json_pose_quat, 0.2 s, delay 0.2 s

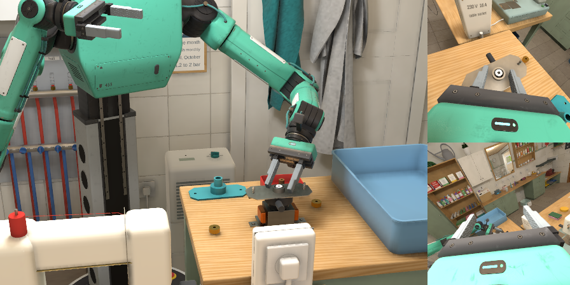R 500 -167 504, 73 68 -7, 67 -72 -17, 110. L 650 148 104, 40 -70 -59, -87 -50 0, 48. Base. Camera 1683 -672 733, -79 48 -37, 52 85 0
{"right": {"position": [0.500, -0.167, 0.504], "rotation": [0.306, -0.701, -0.210, -0.609], "gripper": 0.110}, "left": {"position": [0.650, 0.148, 0.104], "rotation": [0.227, 0.772, -0.446, 0.393], "gripper": 0.048}, "base": [0.000, 0.000, 0.000]}

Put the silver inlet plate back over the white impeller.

{"right": {"position": [0.500, -0.166, 0.504]}, "left": {"position": [0.634, 0.156, 0.124], "rotation": [0.226, 0.772, -0.442, 0.396]}}
